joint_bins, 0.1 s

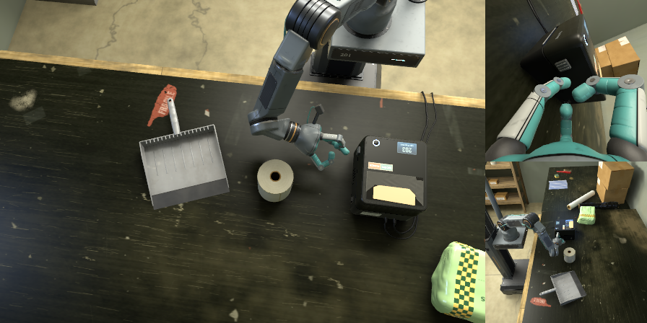R joints 32 59 93 29 106 -130, 550 -45 110, 14 96 -26, 86 1 51, 9, tips 0 0 147, 16 9 109, -17 10 109. Torso joints 520. Camera 987 -227 1226, -31 -9 -95, -14 99 -5

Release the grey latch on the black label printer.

127 128 128 129 127 128 18 128 128 128 128 128 128 128 128 128 128
